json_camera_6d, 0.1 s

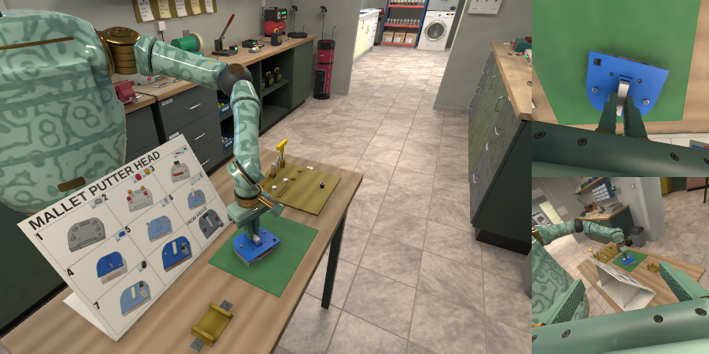R -587 11 340, 87 -3 50, 41 62 -68, 110. L -37 154 806, 4 79 61, -75 43 -50, 11. Base. Camera 622, -1 -83 -56
{"right": {"position": [-0.587, 0.011, 0.340], "rotation": [0.285, -0.788, -0.546, 0.406, 0.615, -0.676], "gripper": 0.110}, "left": {"position": [-0.037, 0.154, 0.806], "rotation": [0.656, 0.439, -0.614, -0.754, 0.426, -0.501], "gripper": 0.011}, "base": [0.000, 0.000, 0.000]}

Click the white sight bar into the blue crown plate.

{"right": {"position": [-0.587, 0.011, 0.340], "rotation": [0.285, -0.788, -0.546, 0.406, 0.615, -0.676], "gripper": 0.110}, "left": {"position": [-0.036, 0.155, 0.805], "rotation": [0.656, 0.438, -0.615, -0.754, 0.426, -0.501], "gripper": 0.006}, "base": [0.000, 0.000, 0.000]}
